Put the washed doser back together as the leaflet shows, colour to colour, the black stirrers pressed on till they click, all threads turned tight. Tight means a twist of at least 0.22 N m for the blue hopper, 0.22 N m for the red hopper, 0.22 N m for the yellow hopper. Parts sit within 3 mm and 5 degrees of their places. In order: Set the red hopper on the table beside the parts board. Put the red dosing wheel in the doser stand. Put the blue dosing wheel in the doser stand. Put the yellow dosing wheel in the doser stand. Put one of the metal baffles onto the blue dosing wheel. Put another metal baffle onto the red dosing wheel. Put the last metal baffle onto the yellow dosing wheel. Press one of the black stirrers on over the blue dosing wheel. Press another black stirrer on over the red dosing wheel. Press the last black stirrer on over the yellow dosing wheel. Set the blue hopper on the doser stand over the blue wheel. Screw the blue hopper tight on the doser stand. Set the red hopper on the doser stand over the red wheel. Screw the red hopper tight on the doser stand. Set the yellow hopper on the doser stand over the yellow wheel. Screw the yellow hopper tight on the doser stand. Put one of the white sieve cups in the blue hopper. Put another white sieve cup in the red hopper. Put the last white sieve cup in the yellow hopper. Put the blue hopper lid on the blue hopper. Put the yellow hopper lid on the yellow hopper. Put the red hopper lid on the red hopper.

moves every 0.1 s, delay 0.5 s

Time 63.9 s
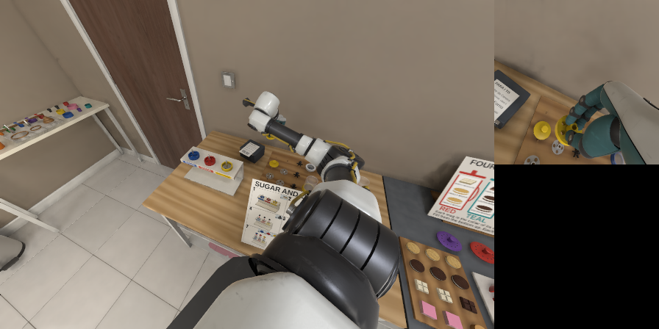C547 R528620416500600500553500585005t515537624i524556625m506557625r490543555l478542551e566587333 E451547

R462471501500497499500
R453473501500497500500
R447481497500497500500
R443491492500497500500
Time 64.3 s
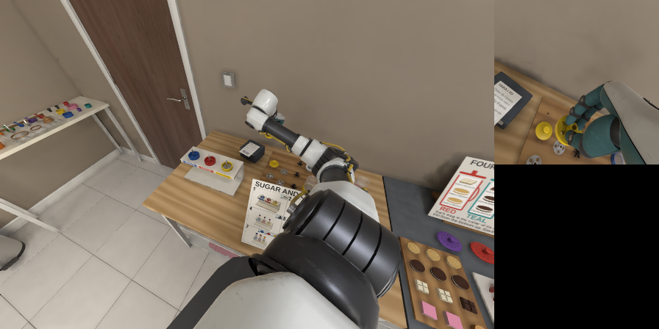C547 R525617416500600500553500585005t515537624i524556625m506557625r490543555l478542551e563590333 E451547

R444503486500497499500
R447511481501497499500
R453519475501497500500
R460525470500497500500
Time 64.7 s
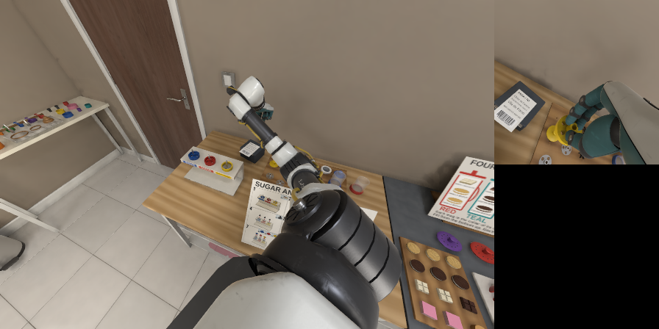C547 R510607416500600500549501587005t515537624i524556625m506557625r490543555l478542551e541598336 E451547

R469532465500496500500
R475536463500495500500
R483537466500495501500t501509497i498494498
R488535471500495501500
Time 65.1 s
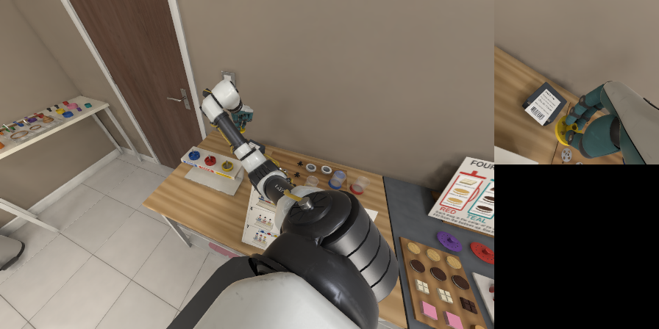C547 R489609411501600500545500589005t515537624i524556625m506557625r490543555l478542551e516604333 E451547

R494529480500496500500
R497521488500497500500
R499512494
hold
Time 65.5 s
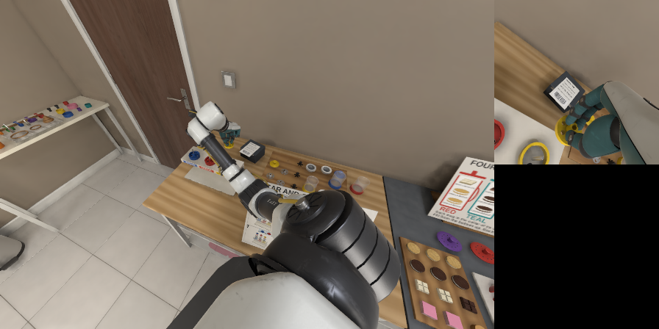C547 R477623398501600500540500592005t515537624i524556625m506557625r490543555l478542551e509614321 E451547

hold
hold
hold
hold
